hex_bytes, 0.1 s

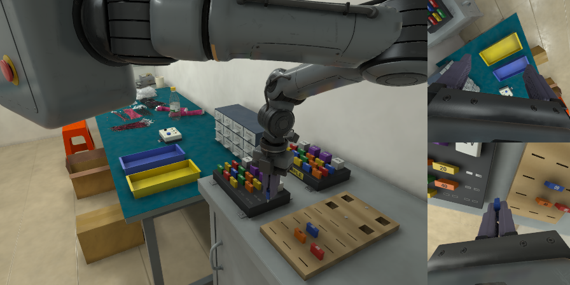R 140 444 605, 0 100 0, 80 0 -60, 9. L -253 135 902, 0 100 0, -97 0 24, 94. Base. Camera 550, -1 44 90, 100 3 0

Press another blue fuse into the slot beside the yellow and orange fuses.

8017807FD8017FEA5FFFB800800800800800800000800800800
